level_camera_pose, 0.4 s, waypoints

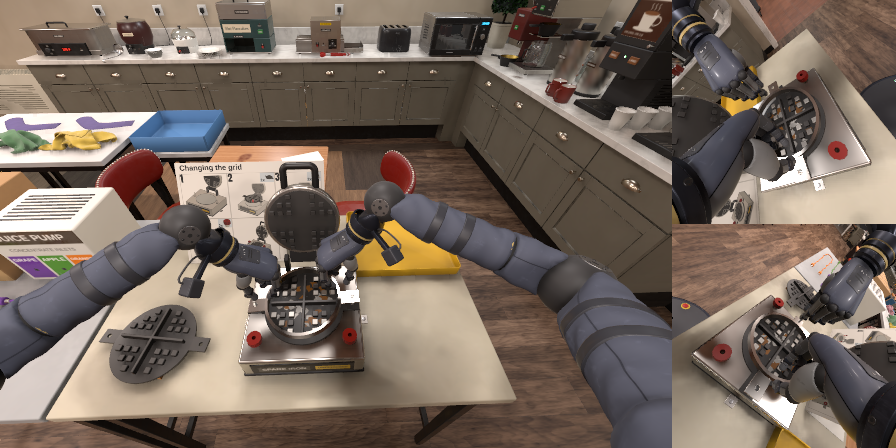R 7 509 346, 10 99 2, -98 10 -19, 7, tips 15 31 125, 15 62 125, 7 44 74, -10 40 66, -22 39 60. L -157 509 312, -11 99 -2, -97 -11 -20, 8, tips 15 -30 124, 16 -62 126, 6 -44 74, -10 -40 66, -21 -39 60. Base. Camera 1465, 0 69 72, 100 0 0
R502627336510599502402510481007t500500500i500500500m500500500r500500500l500500500 L461627328489599498403489480008t500500500i500500500m500500500r500500500l500500500 B500500500

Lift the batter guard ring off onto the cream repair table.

R501635337519598502404519479007t500500499 L460638328498600498402498479008t500499500l501500500
